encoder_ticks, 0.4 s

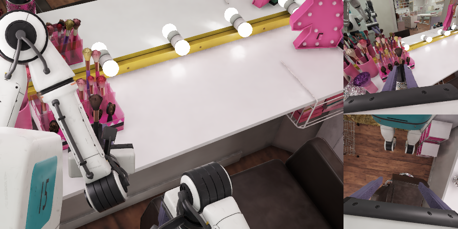R joints 110 5 -82 90 -70 99 -92, 370 48 156, 0 0 -100, 0 100 0, 128. L joints -38 144 36 142 78 -107 -23, 356 405 137, 30 84 -46, 94 -34 0, 24. Torso joints 263. Camera 72 -233 1024, 40 52 -76, 87 -48 12
3299,2102,1112,3070,1252,3173,1002,128,1614,3681,2452,3669,2939,826,1783,24,263

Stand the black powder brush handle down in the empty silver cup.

3299,2102,1112,3070,1252,3173,1002,128,1835,3567,2541,3583,3153,847,1514,24,263
